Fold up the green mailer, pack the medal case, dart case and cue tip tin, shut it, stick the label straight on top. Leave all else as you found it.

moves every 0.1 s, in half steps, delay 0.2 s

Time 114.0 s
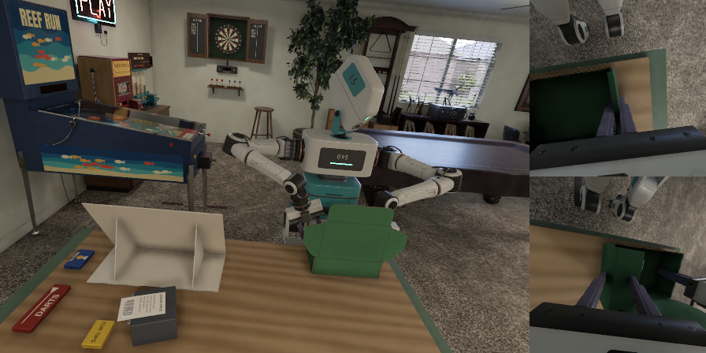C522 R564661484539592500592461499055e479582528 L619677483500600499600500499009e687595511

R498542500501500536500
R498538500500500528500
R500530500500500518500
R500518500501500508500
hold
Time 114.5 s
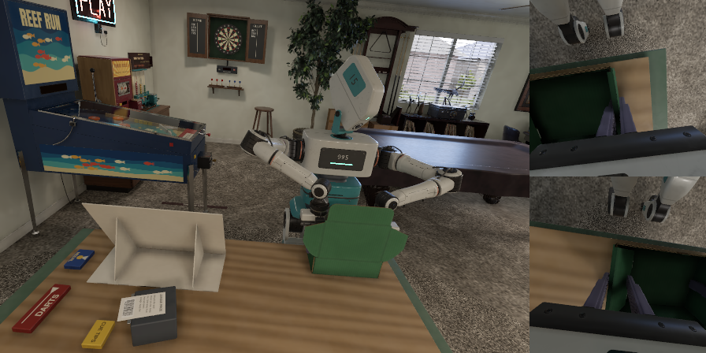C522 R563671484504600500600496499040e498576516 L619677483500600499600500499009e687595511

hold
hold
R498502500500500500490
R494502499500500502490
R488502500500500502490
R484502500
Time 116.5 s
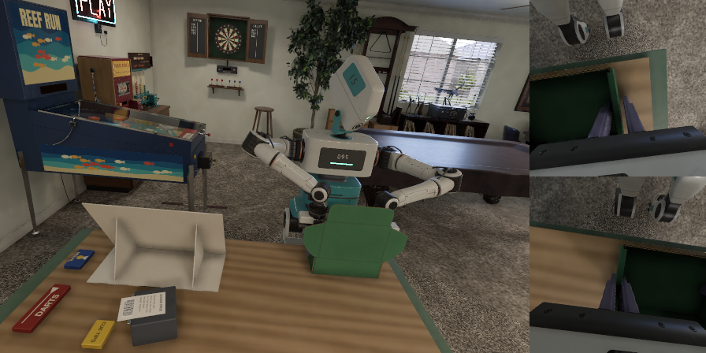C522 R559673484500600500600500499008e498577516 L619677483500600500600500499028e687595511

L500466498
L498440500
L493414505
L482402516500496500500
L464404531500488502500
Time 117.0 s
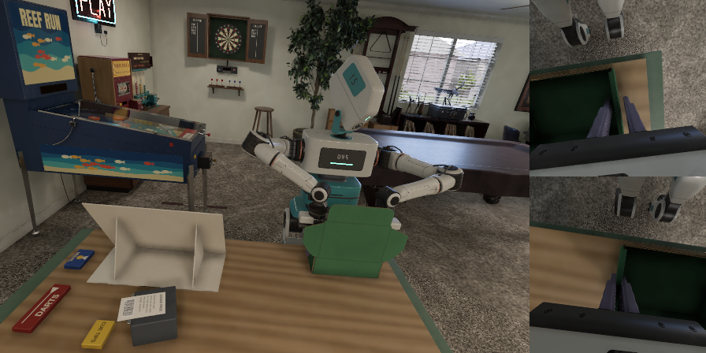C522 R559673484500600500600500499008e498577516 L619670483500600500600500499028e688592512

L455428538499474504500
L459462535497458506500e482468500
L466488526497448508500e492480501
L471500518497444510500e498488502
L472506514496444512500e500492502
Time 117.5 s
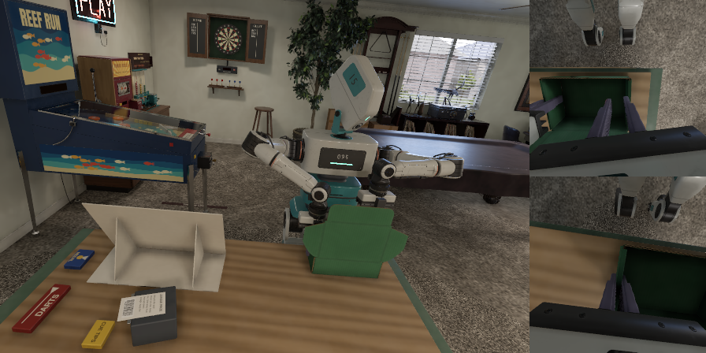C522 R559673484500600500600500499008e498576516 L610649491498600497598503519028e685581512

L472506514496444514500
L470506516496444514500
L468506516496444514500
L466508516496444516500
L464506513496444518500
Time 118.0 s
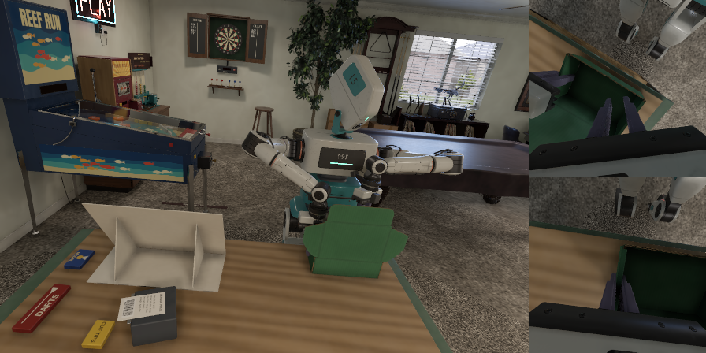C522 R559673484500600500600500499008e498576516 L602650496490599490574514566028e683578512

L464506513497446520500
L462506513497446520500
L460506511497446522500e473490494
L457504508497446524500
L457502506497448524500
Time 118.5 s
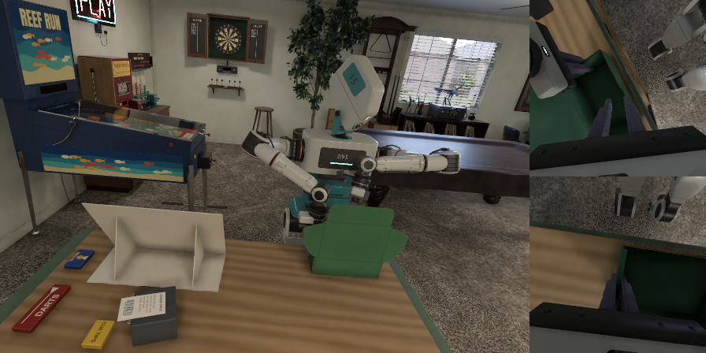C522 R559673484500600500600500499008e498576516 L592651501482596479528525593028e679577511

R500512500 L455502502497448526500
L454502500496448528500
L454500496496450530500
L452498494496452532500
L451498489497452534500
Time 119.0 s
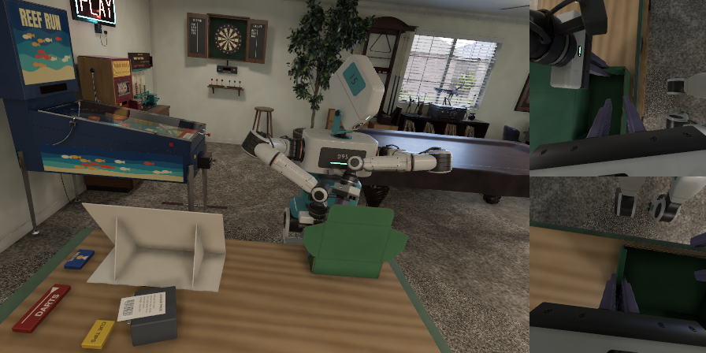C522 R559673484500600500600500499008e498576516 L580652502475590465474529592028e669576508

L450496483497454536500
L450494479497456536500
L449490475497456538500e456522494
L447490473497458540500e454528496
L460492479496468530500
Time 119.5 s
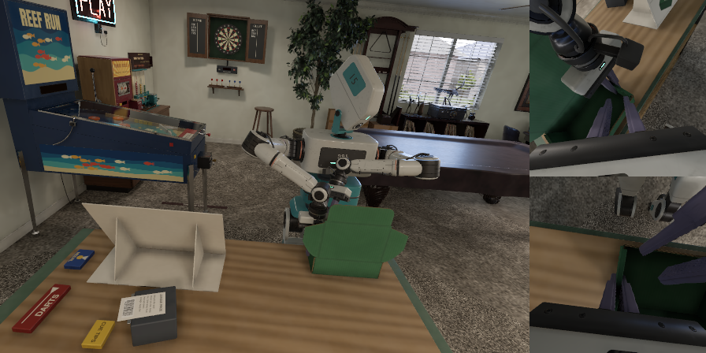C522 R559673484500600500600500499008e498576516 L567651499467579449430516570028e658583505

L481496487498484516500
hold
hold
hold
hold
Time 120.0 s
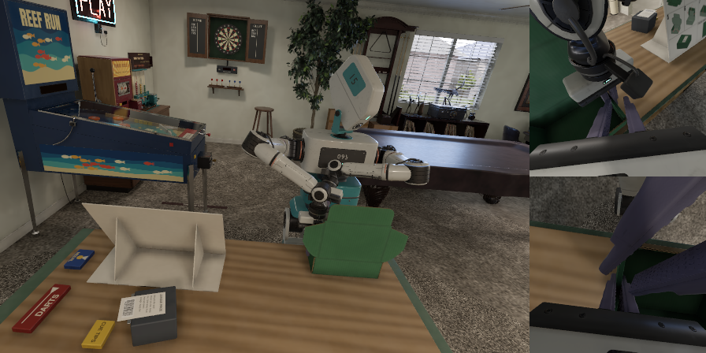C522 R559673484500600500600500499008e498576516 L559649495464571439414499551028e650588505

hold
L502500500
hold
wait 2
L500512498500500498472
L500522498
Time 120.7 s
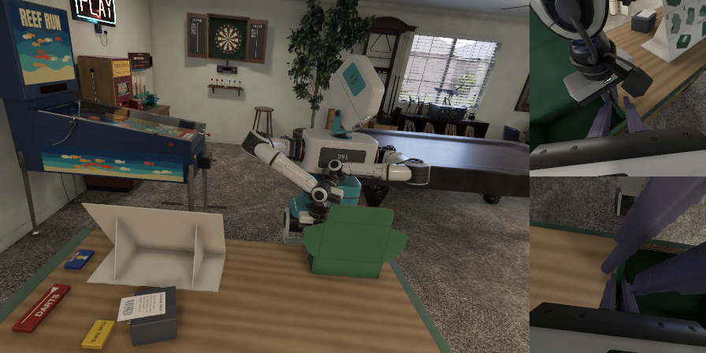C522 R559673484500600499600500499008e498576516 L559649495464571439414500551028e651588505

L498524500500500500500
L498524500
L500524498
L500522498
L500518498
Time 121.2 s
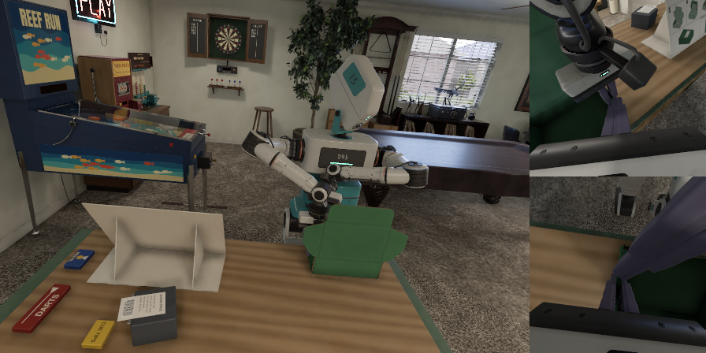C522 R559673484500600499600500499008e498576516 L559654495464571439414500551000e650590504

L500516500
hold
hold
R500512500502500500504 L500510500
R498514500 L500512500
R498516500 L500516500
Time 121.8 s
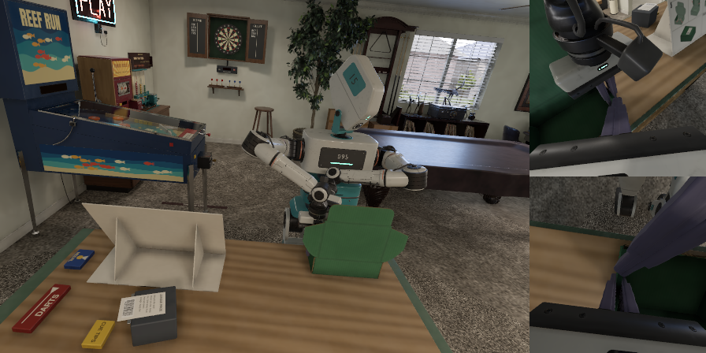C522 R559673484500600499600500499008e498576516 L559657495464570439414500551000e649593504

R498520500 L500518500
R498524500 L500520500
R498530500
R498534500502500500504 L500520500
R498540500
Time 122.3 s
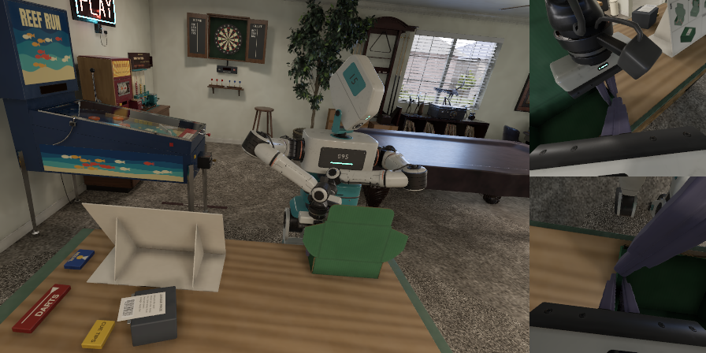C522 R559674484500600499600500499009e498577516 L559657495464569438414500551000e649593504

R498542500 L498520498
R498542502502500498504e507512493
R498540502 L498520498
R498538502
hold
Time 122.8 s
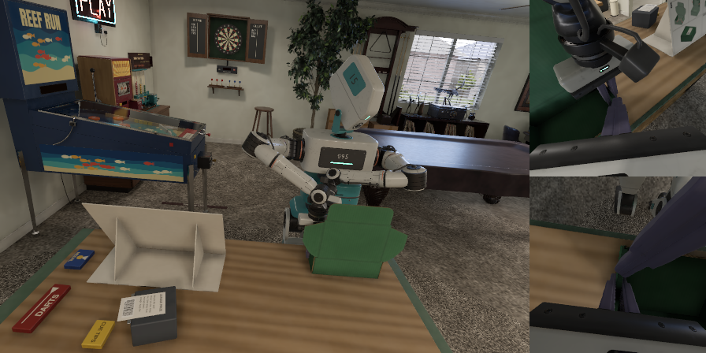C522 R559676484501600499600499499009e498577515 L559658495464569438414500551000e649594504

R497530504504500501500
hold
hold
R499516504504500501490 L503504504
R499506504 L513484512e512478500
R497504504 L540458517504504497500e538460503
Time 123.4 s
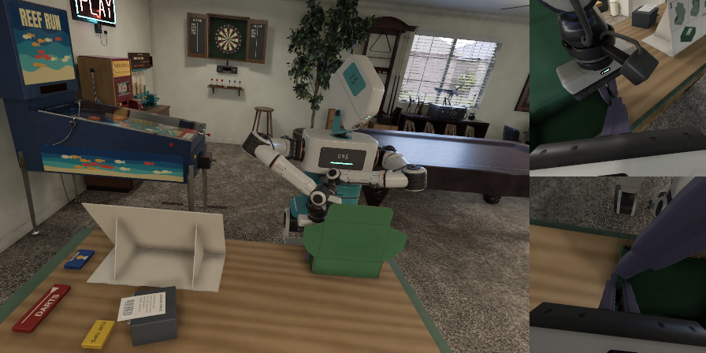C522 R559677484501600499600499499009e498577515 L559658495464569438414500551000e649593504

R494504501 L569440513503506494500
R478504487 L593456500504516488500
R456504470 L609478488504526482500
R445504460 L616490491507532479500e657470549
R443506462 L619494500507536475500e653474567
